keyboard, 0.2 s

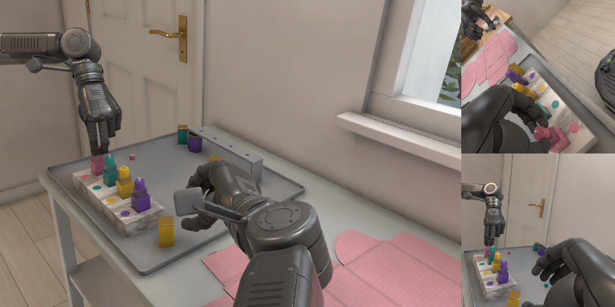R -40 314 461, -54 70 46, 10 -50 86, 36, tips 15 21 124, 21 72 125, 4 72 125, -12 73 122, -28 75 109. L -277 374 759, 0 100 0, -54 0 84, 11, tips 15 -35 124, 24 -60 125, 6 -61 124, -10 -43 56, -22 -42 51. Base. Camera 472, 2 44 90, 100 -5 0

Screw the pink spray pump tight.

L> e10 x11 thumb -1 13 5 index 2 -7 2 middle 0 -6 2
